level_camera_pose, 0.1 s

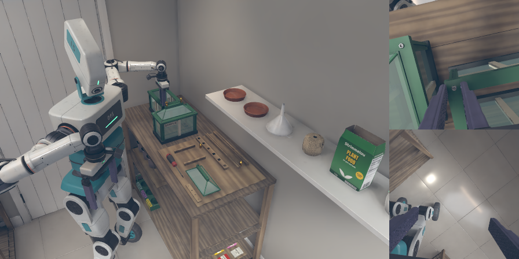R -332 817 797, 0 100 0, -32 0 -95, 128. L -210 986 1773, -1 100 -1, -42 0 91, 25. Base. Camera 1159, 0 56 83, 100 0 0
R417704449500600500468500405128 L447746693499600499458500591025 B500500500

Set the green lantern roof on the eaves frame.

L447745693499600499457501590025
